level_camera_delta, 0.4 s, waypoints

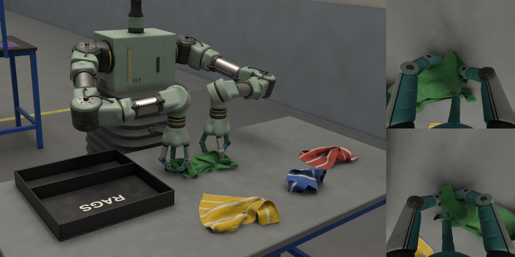R -36 640 1375, 0 100 0, 81 0 59, 21, tips 0 -18 146, 19 3 144, -18 -2 143. L 105 639 1480, 0 100 0, 80 0 60, 44, tips 0 16 144, 35 -5 146, -38 -4 146. Base. Camera 655, 1 34 94, 100 -4 0

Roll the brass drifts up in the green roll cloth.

R504494502500500499479t500524486i469491481m530495482 L497494498500501500456t500485493i465505487m537504487 B500500500
